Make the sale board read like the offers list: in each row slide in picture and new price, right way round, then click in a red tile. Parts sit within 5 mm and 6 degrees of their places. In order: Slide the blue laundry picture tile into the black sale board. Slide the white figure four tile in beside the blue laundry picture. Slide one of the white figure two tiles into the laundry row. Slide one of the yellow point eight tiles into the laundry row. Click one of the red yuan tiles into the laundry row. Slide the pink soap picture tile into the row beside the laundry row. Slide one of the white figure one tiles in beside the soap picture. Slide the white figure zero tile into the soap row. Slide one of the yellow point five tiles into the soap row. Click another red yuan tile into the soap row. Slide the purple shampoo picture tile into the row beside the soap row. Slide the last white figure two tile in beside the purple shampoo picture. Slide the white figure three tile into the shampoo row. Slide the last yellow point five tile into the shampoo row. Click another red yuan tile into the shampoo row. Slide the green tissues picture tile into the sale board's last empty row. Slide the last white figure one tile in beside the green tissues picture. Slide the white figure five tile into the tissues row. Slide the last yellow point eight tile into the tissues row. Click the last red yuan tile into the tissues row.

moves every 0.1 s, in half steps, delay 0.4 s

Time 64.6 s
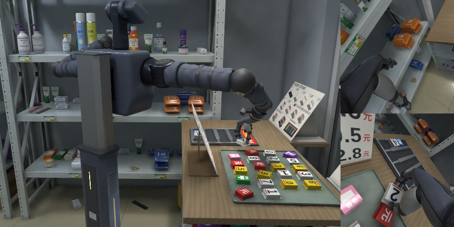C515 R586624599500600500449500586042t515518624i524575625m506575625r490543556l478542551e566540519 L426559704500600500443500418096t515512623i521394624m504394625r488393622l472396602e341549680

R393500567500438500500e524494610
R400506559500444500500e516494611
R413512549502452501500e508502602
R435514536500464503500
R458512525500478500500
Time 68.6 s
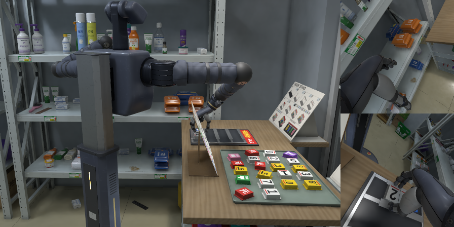C515 R542625640500600501401500516047t516515624i524578625m506578625r490543556l478542551e576541573 L426559704500600500443500418096t515512623i521394624m504394625r488393622l472396602e341548680

R569500428500564500500r500499505l500500502e467510382
R569500428500564500500r500500502
R571500426500566500500r500500501
R571500426499566502500l501500501
R569500428499564502500
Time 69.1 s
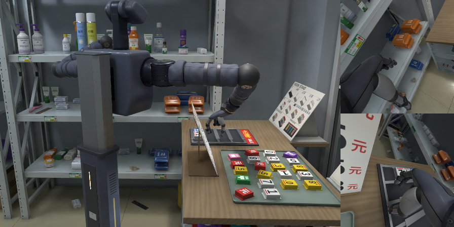C515 R560624622500600502426499568056t515511624i524582625m506583625r490540564l478540557e574539541 L426559704500600500443500418096t515512623i521394624m504394625r488393622l472396602e341549680

R571500429498564499500l500499501
R571500429498566499500l500499501
R569500428500566500500e453504447
R572500428500566500500e458506457
R572500428500566500500
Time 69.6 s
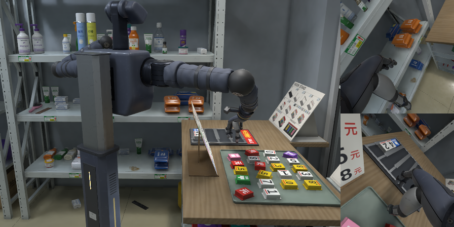C515 R579624602500600501478499598056t515511624i524582625m506583625r490540566l479540559e563541515 L426559704500600500443500418096t515512623i521394624m504394625r488393622l472396602e341548680

R569500428500566500500
R569500428500566500500
R571500429499566502500e485500487
R571500429499566502500e489504491
R572500428498566499500e493510496
